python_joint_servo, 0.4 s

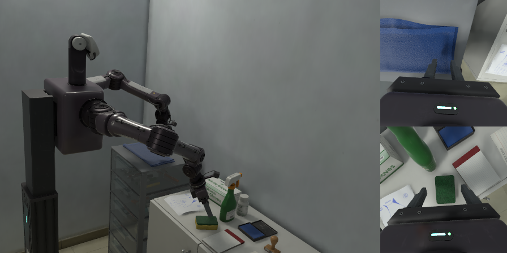R joints 97 75 -123 105 -49 -26 -36, 487 -429 90, 37 -21 -91, -49 -87 0, 88. L joints 98 18 -113 76 -72 13 148, 554 95 152, 0 0 -100, 1 -100 0, 34. Torso joints 782. Camera -464 -1478 916, 58 75 -31, 81 -58 9
right.servo_j([1.687, 1.313, -2.154, 1.832, -0.851, -0.455, -0.635])
right.gripper.move(0.088)
left.servo_j([1.715, 0.313, -1.965, 1.319, -1.258, 0.219, 2.591])
left.gripper.move(0.034)
torso.move(0.782)

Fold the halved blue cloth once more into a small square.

left.servo_j([1.650, 0.294, -1.970, 1.273, -1.220, 0.187, 2.613])
